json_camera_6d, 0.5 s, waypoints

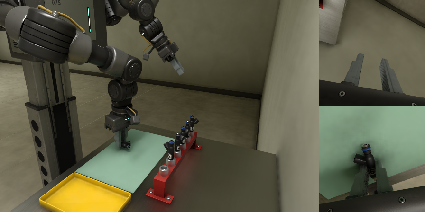R -140 131 799, -10 90 43, -62 28 -73, 14. L 89 -150 928, 59 76 27, 15 -44 89, 31. Camera 438, 2 -93 -36
{"right": {"position": [-0.140, 0.131, 0.799], "rotation": [0.776, 0.342, -0.530, -0.622, 0.278, -0.732], "gripper": 0.014}, "left": {"position": [0.089, -0.150, 0.928], "rotation": [-0.790, 0.488, 0.370, 0.146, -0.435, 0.888], "gripper": 0.031}}

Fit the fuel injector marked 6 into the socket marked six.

{"right": {"position": [-0.098, 0.085, 0.715], "rotation": [0.779, -0.191, -0.598, -0.508, 0.367, -0.779], "gripper": 0.000}, "left": {"position": [0.089, -0.150, 0.928], "rotation": [-0.790, 0.489, 0.370, 0.146, -0.436, 0.888], "gripper": 0.031}}
